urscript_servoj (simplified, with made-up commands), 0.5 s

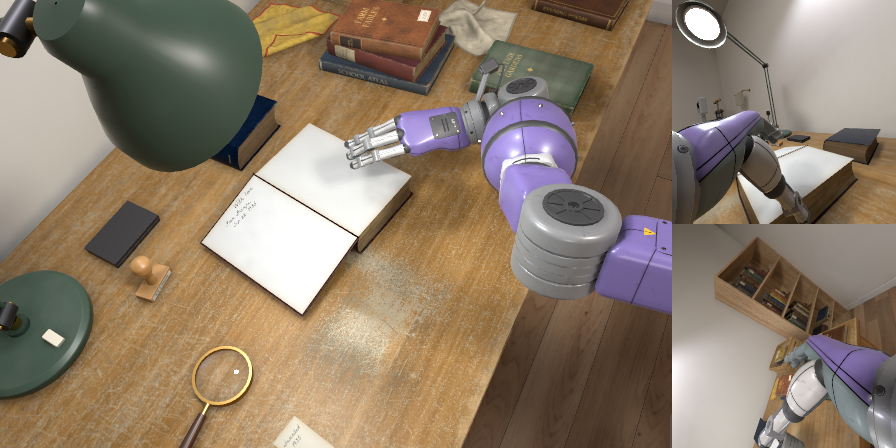R joints 139 29 -74 134 -146 80 -1, 480 98 1133, 39 92 -4, 90 -39 -21, 96, tips 15 -12 123, 21 106 124, 4 106 125, -13 107 122. L joints 125 59 -105 85 -161 101 -42, 607 544 861, 39 59 -70, 24 -81 -54, 96, tips 15 12 123, 21 -106 124, 4 -106 125, -13 -107 122. Torso joints 260. Camera 24 703 1524, 57 -7 -82, -26 -96 -10
right: servoj([2.4296, 0.4983, -1.2895, 2.3414, -2.5410, 1.3944, -0.0154])
right: rq_move(0)
right: set_thumb([0.015, -0.012, 0.123])
right: set_index([0.021, 0.106, 0.124])
right: set_middle([0.004, 0.106, 0.125])
right: set_ring([-0.013, 0.107, 0.122])
left: servoj([2.1824, 1.0213, -1.8337, 1.4877, -2.8176, 1.7706, -0.7312])
left: rq_move(0)
left: set_thumb([0.015, 0.012, 0.123])
left: set_index([0.021, -0.106, 0.124])
left: set_middle([0.004, -0.106, 0.125])
left: set_ring([-0.013, -0.107, 0.122])
set_torso([0.260])

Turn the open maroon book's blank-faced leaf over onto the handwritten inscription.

left: servoj([2.2081, 1.0292, -1.9155, 1.4828, -2.7921, 1.7347, -0.6802])
